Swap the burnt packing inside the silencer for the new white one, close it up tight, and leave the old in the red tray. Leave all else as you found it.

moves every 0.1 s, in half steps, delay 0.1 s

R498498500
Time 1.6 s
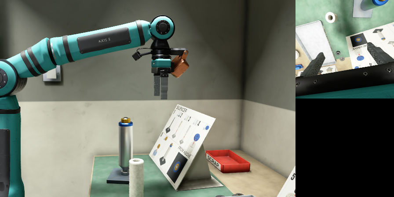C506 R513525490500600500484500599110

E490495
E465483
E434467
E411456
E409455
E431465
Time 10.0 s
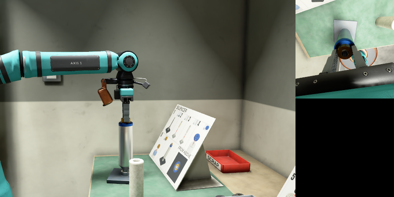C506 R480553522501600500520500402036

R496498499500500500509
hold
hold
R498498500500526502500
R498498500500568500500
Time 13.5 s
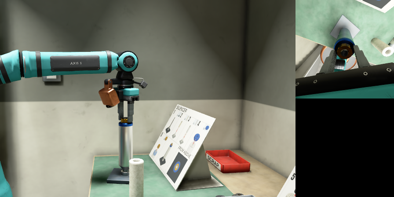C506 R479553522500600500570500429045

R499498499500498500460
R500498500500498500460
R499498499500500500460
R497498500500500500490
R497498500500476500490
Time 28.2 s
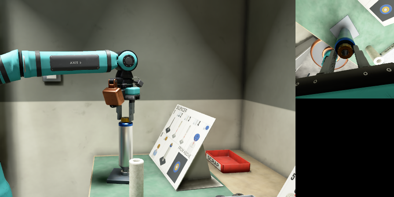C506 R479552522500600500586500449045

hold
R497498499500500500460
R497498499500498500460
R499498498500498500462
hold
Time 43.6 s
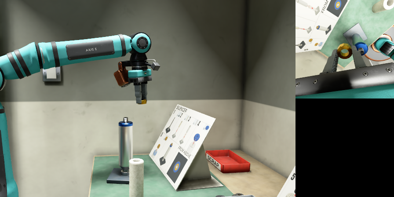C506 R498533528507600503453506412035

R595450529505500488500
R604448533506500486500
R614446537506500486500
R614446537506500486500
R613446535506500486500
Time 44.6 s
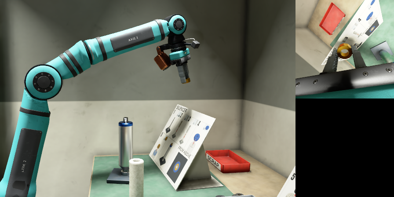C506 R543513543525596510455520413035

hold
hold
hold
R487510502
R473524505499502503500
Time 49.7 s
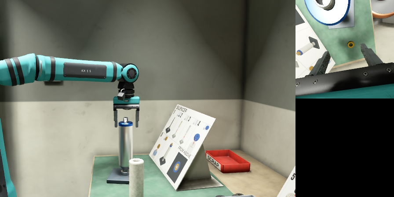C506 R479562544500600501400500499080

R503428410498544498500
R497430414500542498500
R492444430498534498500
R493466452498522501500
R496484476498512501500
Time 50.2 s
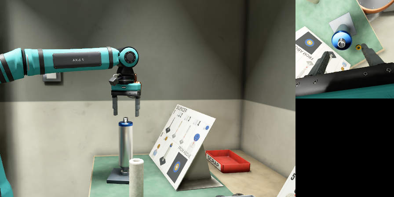C506 R480547525500600501405500531083

hold
hold
hold
R497526499500498500497
R497554499500500500490
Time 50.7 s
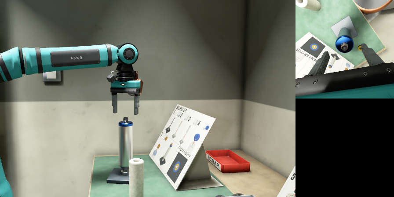C506 R479545522500600500407500536083

R497584499
R498590501499500498494
R498582501
R498562501
R497536499
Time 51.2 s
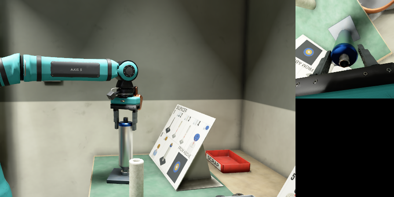C506 R479563522500600500407500536067

hold
hold
R497496499500500500460
R500496500500500500460
R498498501500500500460
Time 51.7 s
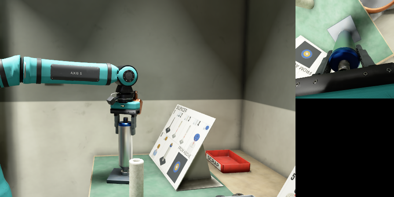C506 R479566522500600500407500536058

R498498501500500500490
R497498499500500500490
R497498499500500500490
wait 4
R497468499500504500500
R497438499500508500500
R497398499502512499500
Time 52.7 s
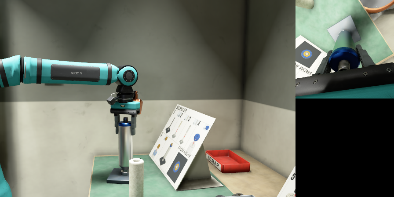C506 R479566522500600500407500536058

R499378498500516500500
R500368500500518500500
R500366500500518500500
R498368501500518500500
R497368499500516500500
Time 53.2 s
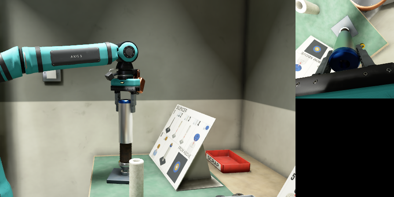C506 R479541522500600500412500547058

R497380499500516500500
R500398500500514500500
R505432511500510500500
R513464527500508500500
R527504554500510500500
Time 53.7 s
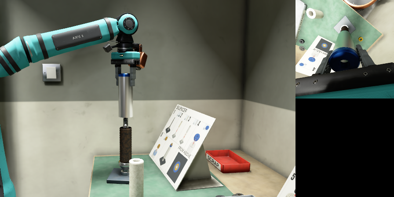C506 R479516523500600500417500557058

R537534574500514500500
R536566580500516500500
R530590573500516500500
R521606558502518499500
R517614548502518499500
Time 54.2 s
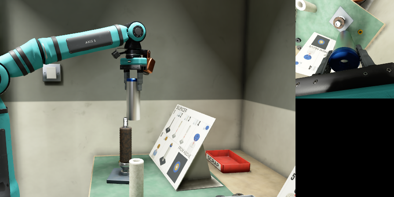C506 R487525537500600499424500565058

R514618543501518499500
R512618541500516500500
R510618541500516500500
R511618541501518499500
R510620539501518499500
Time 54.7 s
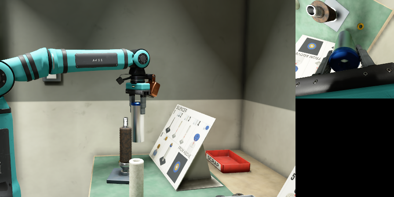C506 R491552548500600499433500574058

R510616535501518498500
R507602523500514500500
R503582512500512500500
R499558504
R498538499
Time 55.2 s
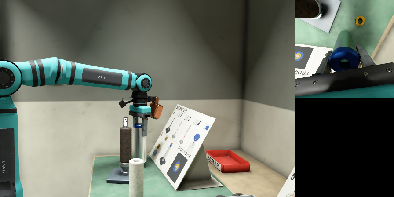C506 R493576555500600499442501582058

hold
R498504496
hold
R498500499500500500500
hold
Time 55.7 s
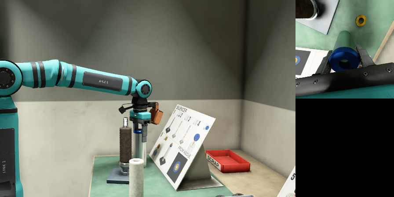C506 R493581555500600500444500583058

R498502499500500500522
hold
hold
hold
R498492499
R498470499
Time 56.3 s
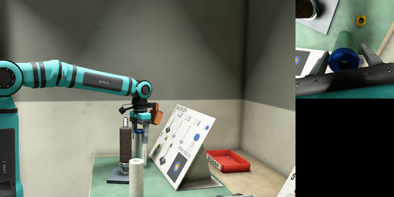C506 R493582555500600500444500583080

R498444499
R497424498
R496422495
R494430484502502497500
R489438466505506493497
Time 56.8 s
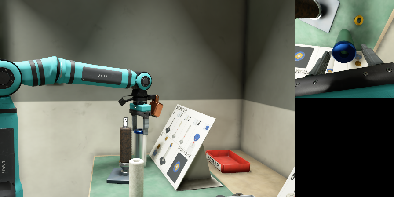C506 R493571555500600500444500583080

R482436442509510487500
R474428420511514483500
R471426405510516480500
R467428400510516480500
R465436401509514480500
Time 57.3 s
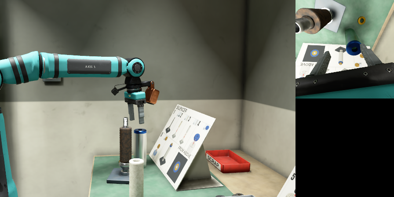C506 R489556542510599506450500587077

R461444408508514481500
R463460427506510485500
R473478451503508488500
R485492475
R493496490501502498500
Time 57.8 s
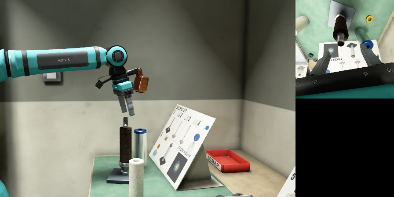C506 R482546524523597510458500591077

hold
hold
hold
R496526498500500500493
R498556499500500500487
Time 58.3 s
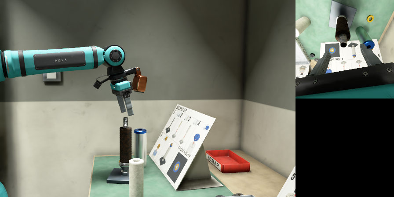C506 R481545523524597511459500591077

R498584499
R498590499500500500494
R498582499
R498564499
R498538499
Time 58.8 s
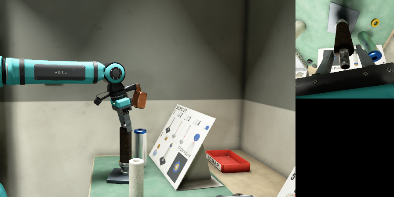C506 R481563523523597510459500591058

hold
hold
R498498499500500500460
R498498499500500500460
R498498499500500500460
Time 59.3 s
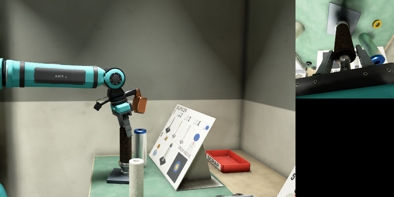C506 R481567523523597510459500591048

R498498499501500498490
R498498499501500498490
R498498499500500500490
hold
hold
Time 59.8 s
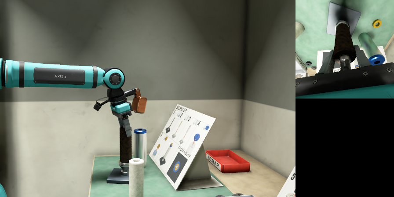C506 R481567523524597511459500591048

hold
hold
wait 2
R497468501
R498436499
R498396499
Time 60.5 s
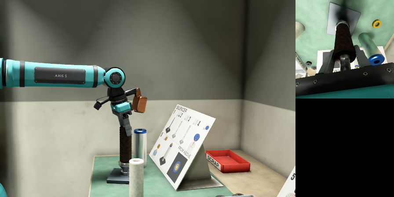C506 R481564523523597511459500591048

R498378499
R500366500
R500364500
R498364499
R496370500
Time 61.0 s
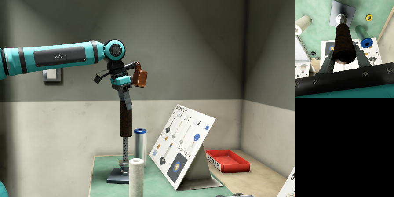C506 R481537523524597511459500591048

R497392501
R504420502
R522450505
R548470510
R582480521500502500500
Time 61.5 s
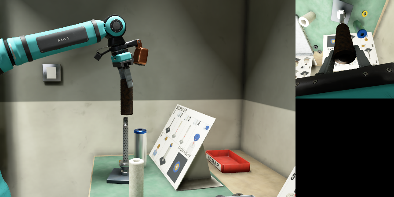C506 R483518523524597511459500591048

R608482528
R621480532
R626480531499502497500
R626480531
R626480531501502498500
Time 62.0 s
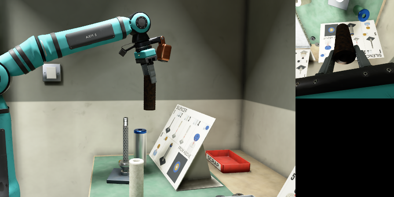C506 R508514530524597510460500592048

R627480533500502500500
R626480532
R626482531501502498500
R626484531501502498500
R627488529
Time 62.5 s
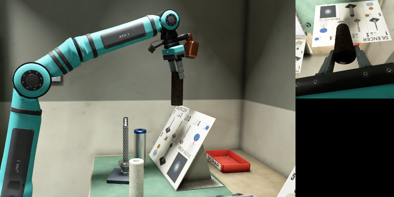C506 R536510537524597510462500592048

R628494531500502500500
R625510532
R619528531501504498500
R605558527
R587582524
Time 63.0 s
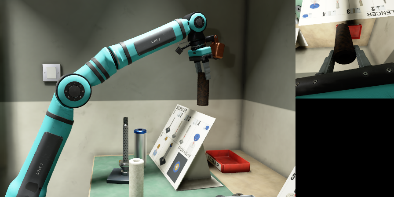C506 R564512544524597509464500593048

R572602519500502500500
R560612517
R554616514
R550618515501502498500
R550618515
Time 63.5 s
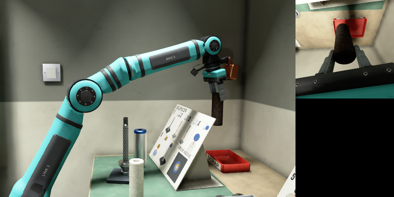C506 R580536549524597509465500594048

R554618516
R556616516500502500500
R554612516
R545596512500502500500
R533574508
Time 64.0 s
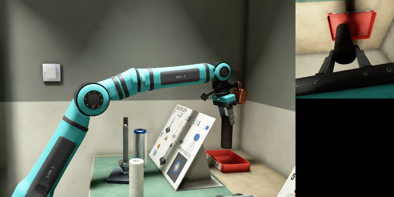C506 R592562553524597509466500594048

R518540504
hold
hold
hold
hold
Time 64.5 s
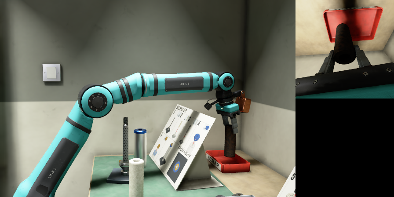C506 R596570554525597509466500594048

R499520497
R499544497
R499560497
R498556499
R498544499
R498532499
